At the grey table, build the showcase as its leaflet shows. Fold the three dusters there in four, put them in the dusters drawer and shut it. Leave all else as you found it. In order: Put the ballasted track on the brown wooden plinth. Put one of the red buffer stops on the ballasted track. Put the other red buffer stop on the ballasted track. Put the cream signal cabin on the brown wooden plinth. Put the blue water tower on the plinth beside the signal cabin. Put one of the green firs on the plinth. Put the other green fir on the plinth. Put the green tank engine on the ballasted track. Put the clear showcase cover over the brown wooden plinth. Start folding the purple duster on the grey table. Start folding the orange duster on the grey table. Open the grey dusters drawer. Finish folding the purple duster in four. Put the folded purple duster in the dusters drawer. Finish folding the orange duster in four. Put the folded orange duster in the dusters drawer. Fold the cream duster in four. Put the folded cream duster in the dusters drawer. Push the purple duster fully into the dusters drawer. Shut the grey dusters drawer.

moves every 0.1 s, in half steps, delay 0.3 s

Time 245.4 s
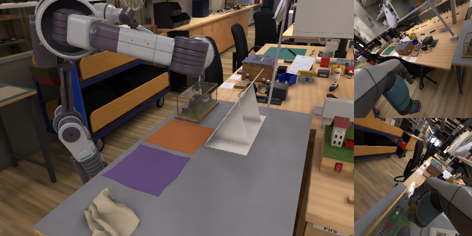C526 R526628611500600502532498595015t522538653i534573654m508574654e509554472 L447598712500600500410500455035t521480653i521404655m509446593e310536724

R500504498
hold
R500496500
hold
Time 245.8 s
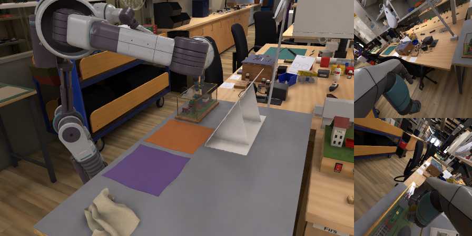C526 R526629611501600502532498595015t522538653i534573654m508574654e509555472 L447598712500600500410500455035t521480653i521404655m509446593e310536724

R500498500
hold
hold
hold
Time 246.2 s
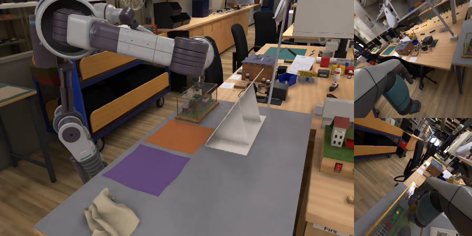C526 R526629611501600502532498595015t522538653i534573654m508574654e509555472 L447598712500600500410500455035t521480653i521404655m509446593e310536724

R500500500t501514497i498493498m500494498
Rt500502500i500499500m500499500
Rt500499500i500501500m500501500
hold
Rt500500499i500501499m500501499
Rt500499500
Rt500496500i500504500m500504500
Rt500496500i500505500m500505500
Ri500504500
Rt500501500i500504500m500503500
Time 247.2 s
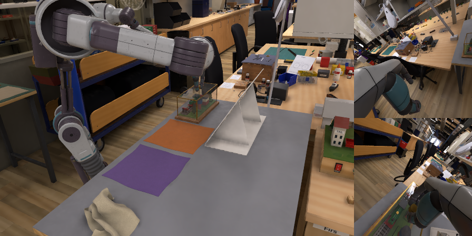C526 R526629611501600502532498595020t522535653i534575654m509576654e509555472 L447598712500600500410500455035t521480653i521404655m509446593e310536724

Rt500499500i499504500m500504500
R500498500t500496500i499507500m500506500
Rt500498500i500504500m500504500
R500494500t500495500i500505500m500505500
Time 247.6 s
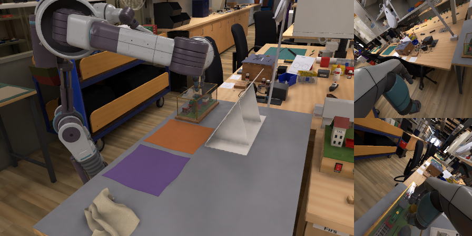C526 R526629611501600502532498595028t522532653i534581654m509581654e509555472 L447598712500600500410500455035t521480653i521404655m509446593e310536724

R500488500t500496500i500505500m500505500
R500476500
R500466500
R500454500
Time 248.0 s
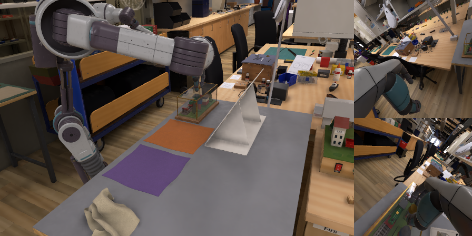C526 R526627611501600502532498595040t521527653i534588654m509588654e509554472 L447598712500600500410500455035t521480653i521404655m509446593e310536724

R500448500
R500448500
R500462500
R502480500
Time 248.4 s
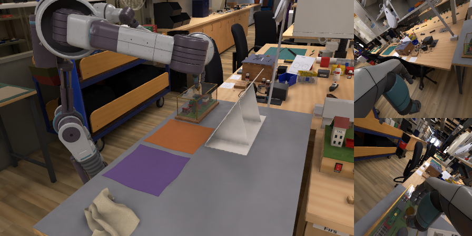C526 R526619611501600502532498595044t521526653i534591654m509591654e509551471 L447598712500600500410500455035t521480653i521404655m509446593e310536724

hold
hold
R500500500
B499500499
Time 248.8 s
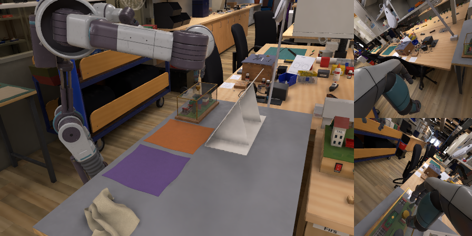C526 R526614611500600502532498595044t521526653i534591654m509591654e509549471 L447598712500600500410500455035t521480653i521404655m509446593e310536724

B497500492
B493499482
B489498471
B484498460
B481498450
